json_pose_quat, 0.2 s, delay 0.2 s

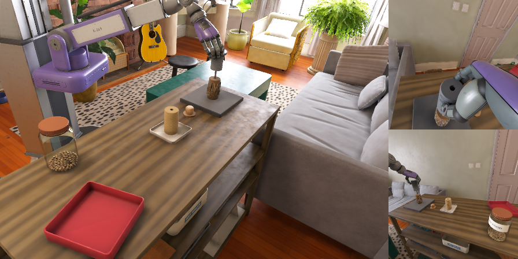R 753 -80 226, 37 21 -90, 50 -87 0, 44, tips 15 18 122, 21 78 123, 4 76 123, -13 71 119, -28 73 108. Base. Camera 841 -1162 568, -12 82 -56, 98 19 7
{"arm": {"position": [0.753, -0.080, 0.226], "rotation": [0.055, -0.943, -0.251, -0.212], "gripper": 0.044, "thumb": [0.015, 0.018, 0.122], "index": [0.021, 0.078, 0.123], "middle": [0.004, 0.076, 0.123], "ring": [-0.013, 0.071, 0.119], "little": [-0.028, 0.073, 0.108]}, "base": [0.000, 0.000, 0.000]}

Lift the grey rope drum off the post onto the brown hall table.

{"arm": {"position": [0.754, -0.080, 0.303], "gripper": 0.029, "thumb": [0.016, 0.035, 0.118], "index": [0.021, 0.069, 0.122], "middle": [0.005, 0.068, 0.121]}}
